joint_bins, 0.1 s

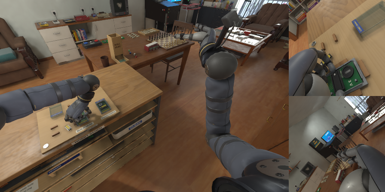R joints 33 26 6 135 1 -79 103, 553 -338 389, 95 32 -1, 32 -94 10, 96, tips 15 -12 123, 21 106 124, 4 106 125, -13 107 122, -28 104 102. L joints 88 16 -107 70 84 -109 165, 567 178 18, 3 2 -100, 37 -93 -1, 25, tips 17 -19 107, 17 -74 108, 6 -45 63, -10 -42 56, -22 -42 51. Torso joints 645. Base. Camera 128 -25 530, 68 -22 -70, -30 -95 0

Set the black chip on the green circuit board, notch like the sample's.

128 128 128 128 128 128 128 255 128 128 128 128 128 128 128 128 128 128 128 128 128 128 128 129 128 127 128 130 128 128 68 128 128 128 128 128 128 128 129 131 128 129 130 128 129 129 128 128 128 128
